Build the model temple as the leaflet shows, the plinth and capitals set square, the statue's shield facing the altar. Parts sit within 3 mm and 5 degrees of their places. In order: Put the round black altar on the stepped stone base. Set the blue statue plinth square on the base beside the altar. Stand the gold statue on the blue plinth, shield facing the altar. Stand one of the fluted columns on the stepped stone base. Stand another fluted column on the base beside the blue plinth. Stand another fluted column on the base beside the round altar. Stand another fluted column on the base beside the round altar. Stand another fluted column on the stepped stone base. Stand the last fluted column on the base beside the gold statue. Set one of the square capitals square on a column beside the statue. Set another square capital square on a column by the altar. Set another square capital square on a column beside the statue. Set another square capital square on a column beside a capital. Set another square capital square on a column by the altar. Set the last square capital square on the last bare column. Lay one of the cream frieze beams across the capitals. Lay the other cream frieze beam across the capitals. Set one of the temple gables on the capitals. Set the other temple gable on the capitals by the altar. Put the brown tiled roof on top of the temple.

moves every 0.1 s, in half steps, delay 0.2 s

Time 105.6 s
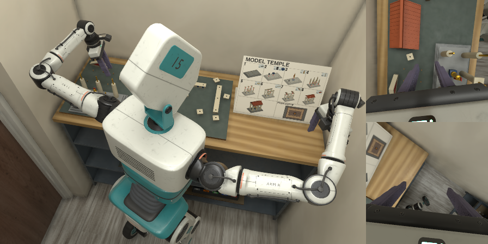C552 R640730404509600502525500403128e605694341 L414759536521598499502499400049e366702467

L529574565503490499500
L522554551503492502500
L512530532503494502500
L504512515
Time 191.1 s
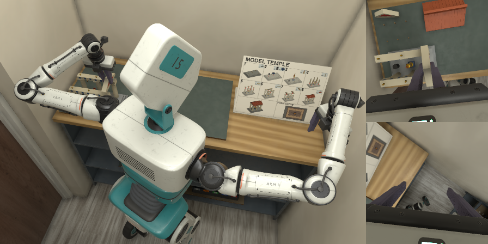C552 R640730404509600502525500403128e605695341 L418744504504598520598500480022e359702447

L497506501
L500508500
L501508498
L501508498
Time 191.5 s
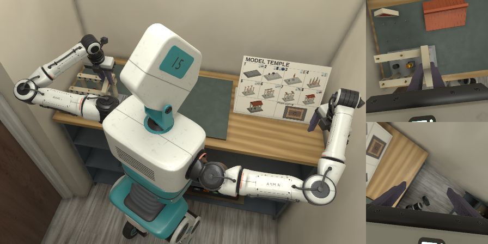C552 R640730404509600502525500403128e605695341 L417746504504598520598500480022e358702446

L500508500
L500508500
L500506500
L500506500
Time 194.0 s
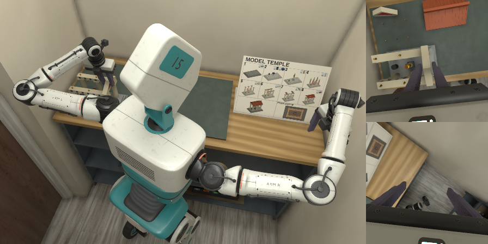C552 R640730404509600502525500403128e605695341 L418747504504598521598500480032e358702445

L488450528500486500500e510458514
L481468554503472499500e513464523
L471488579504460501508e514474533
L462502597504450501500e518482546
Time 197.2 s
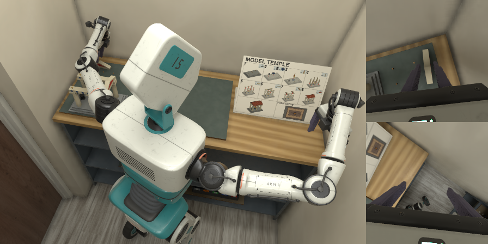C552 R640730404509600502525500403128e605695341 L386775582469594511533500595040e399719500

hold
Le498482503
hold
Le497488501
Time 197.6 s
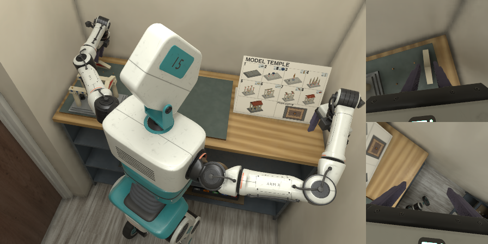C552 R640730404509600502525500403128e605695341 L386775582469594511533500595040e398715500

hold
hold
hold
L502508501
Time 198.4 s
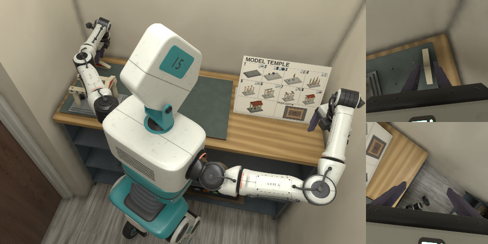C552 R640730404509600502525500403128e605695341 L386778582469594511533500595040e398713500

L500526500500500500470
L500510500
hold
hold
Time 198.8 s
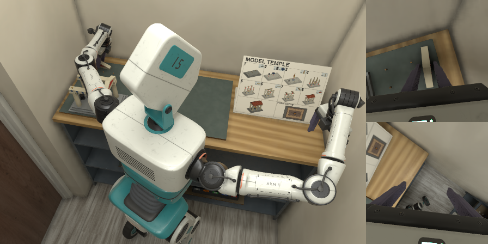C552 R640730404509600502525500403128e605695341 L386786582469594510533500595040e399716500

hold
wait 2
L500494500
L500486500
L501466498
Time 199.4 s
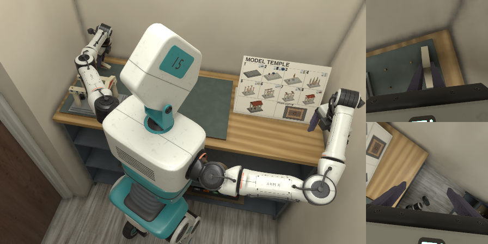C552 R640730404509600502525500403128e605695341 L386786582469594511533500595022e399716500

L500442493500504500500
L497420479500514500500
L493408459500524500500
L487406436498536499500
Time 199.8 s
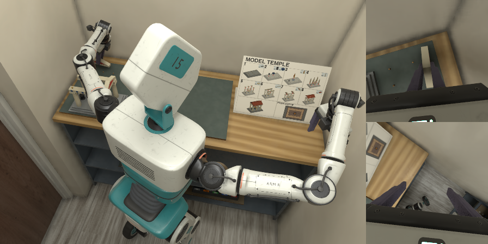C552 R640730404509600502525500403128e605695341 L386779581469594511534500594022e397714499

L485406418498548499500
L484406405498556499500
L484410398497560501500
L484430395497562501500
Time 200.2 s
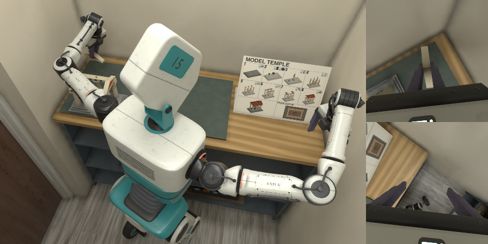C552 R640730404509600502525500403128e605695341 L384758569473594520557499582022e379710486

L486450395497562501500
L486472395498562499500
L486490395497562498500
L486498395496562499500e470508386
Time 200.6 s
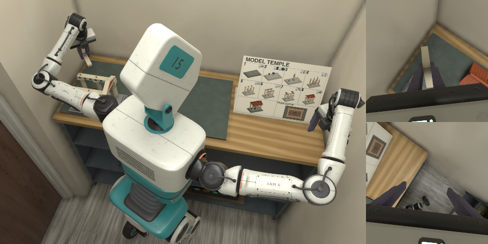C552 R640730404509600502525500403128e605695341 L380743546484594530588500548022e364711464

L490500397497562501500e480498383
L492502408498554499500
L492506425498544499500
L493512452498528499500
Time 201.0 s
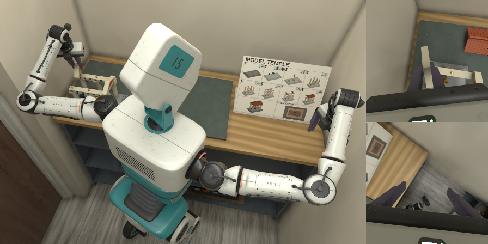C552 R640730404509600502525500403128e605694341 L377741524498594533600501504022e357713439

L497514476498514499500
L499510490500506500500
hold
L500498500500500500500
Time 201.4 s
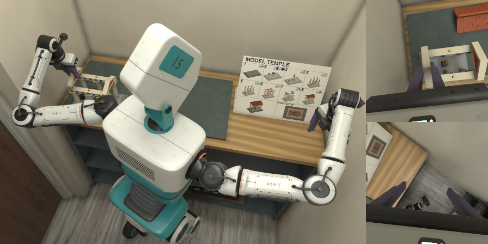C552 R640730404509600502525500403128e605695341 L376744512506595532598500481022e357717427

hold
hold
L499502502
L501504503
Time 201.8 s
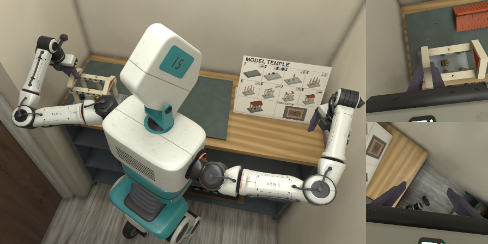C552 R640730404509600502525500403128e605694341 L376744512507595532598500480022e357717426

L501506503
L502506501
L500506500
L500506500
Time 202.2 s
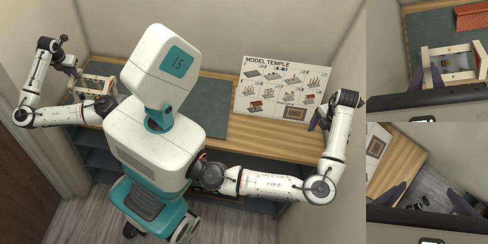C552 R640730404509600502525500403128e605695341 L376745512506595532598500480022e357717426

L500508500498502499500
L500508500
L500508500500500500500
L501508498
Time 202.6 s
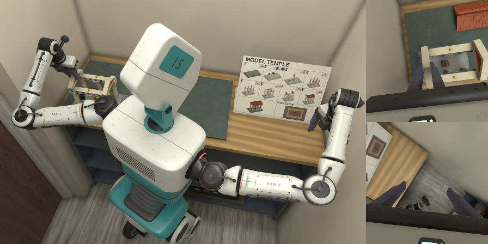C552 R640730404509600502525500403128e605695341 L376747512507595532598500480022e357717426

L501506498
L500506500
hold
hold
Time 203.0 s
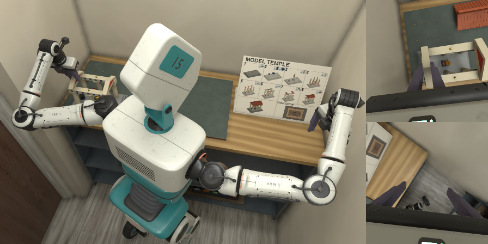C552 R640730404509600502525500403128e605695341 L376748512507595532598500480022e357718425

hold
L500502500500500500510
hold
hold
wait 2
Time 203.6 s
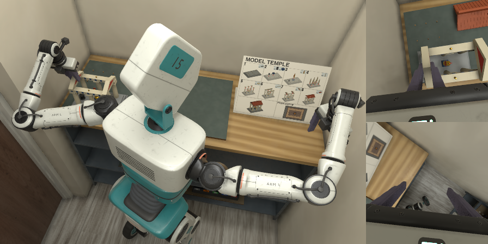C552 R640730404509600502525500403128e605695341 L376749512507594532598500480022e357718424

hold
L500496500
L500490500
L500474500
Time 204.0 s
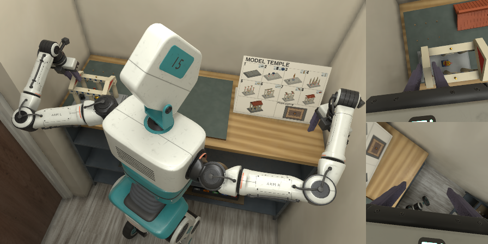C552 R640730404509600502525500403128e605695341 L376749512507594532598500480032e357718425

L500452500
L507444504500504500500e497468522
Re500502500 L521452512500510500500e498458521
L545468523500522500500e499456526
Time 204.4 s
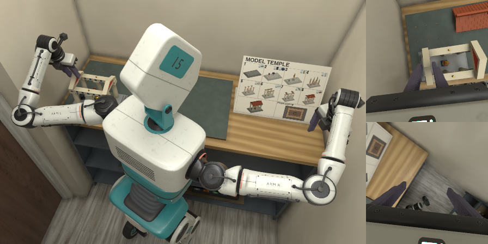C552 R640730404509600502525500403128e605695341 L376741512507594532598500479032e357716426

L575484538503538499500e500472546
L601496551504548498500
L612500556505554496500
L616500556505558496500
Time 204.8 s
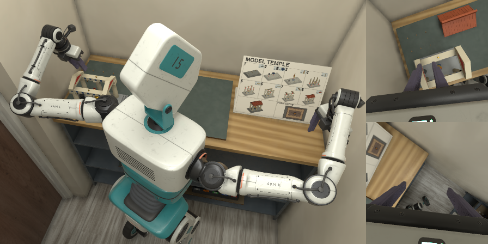C552 R640730404509600502525500403128e605694341 L389735519514594531591500459032e357708434

L619500556505560496500
L619500556505558496500
L616498556505558496500
L616498556503558495500
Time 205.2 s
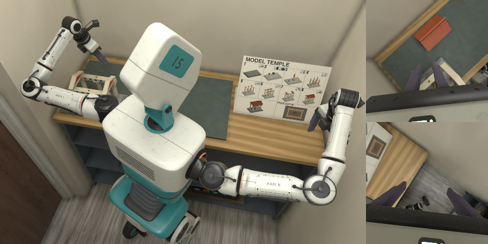C552 R640730404509600502525500403128e605694341 L414735531529593524565499424032e360707454

L618498555503558495500
L616504553503558495500
L614512552503558495500
L606524550502554497500
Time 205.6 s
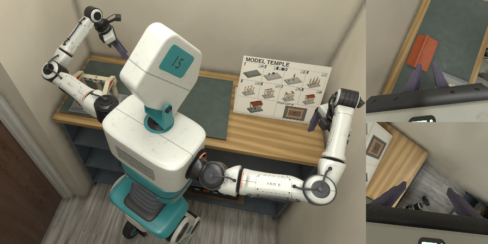C552 R640730404509600502525500403128e605694341 L440735543539591510525499403032e373708479

L594538543502546497500
L570542532502534497500
L540532519501520498500
L515516510503508499500
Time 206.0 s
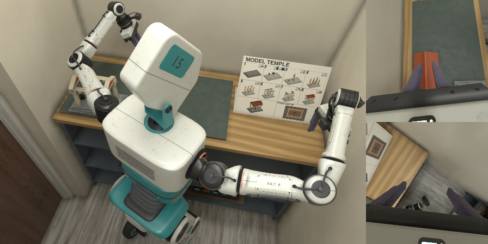C552 R640730404509600502525500403128e605694341 L462742552543590493487499401032e394711498

L502506504
hold
hold
L500500500
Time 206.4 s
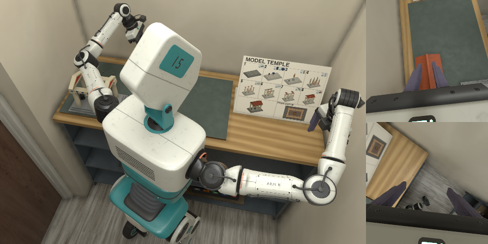C552 R640730404509600502525500403128e605694341 L466745554543590491480500402032e400712501

Le496492499
Le495480497
Le493474496
Le493472496
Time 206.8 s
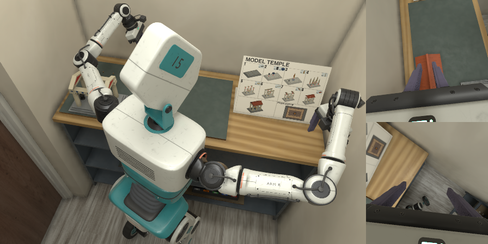C552 R640730404509600502525500403128e605694341 L466745554543590492481500402032e399712501

Le493472496
Le493470496
L500500500e486442488
Le483432486
Le486442486
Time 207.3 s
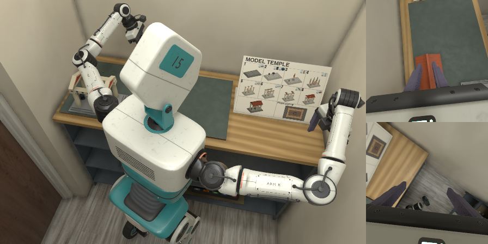C552 R640730404509600502525500403128e605694341 L466745554543590492480500402032e399710500

Le492460490
Le497470493
Le499474494
Le501476496
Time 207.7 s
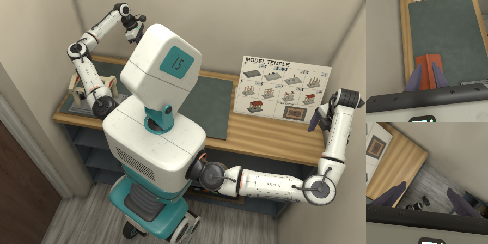C552 R640730404509600502525500403128e605695341 L466745554543590492481500402032e397699498

Le502476497
hold
hold
hold
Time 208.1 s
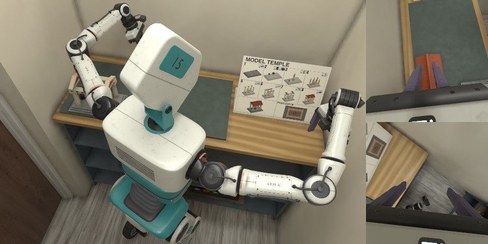C552 R640730404509600502525500403128e605695341 L466745554543590492481500402032e397694497

L500508500e499494497
L500518500
L500536500
L500556500
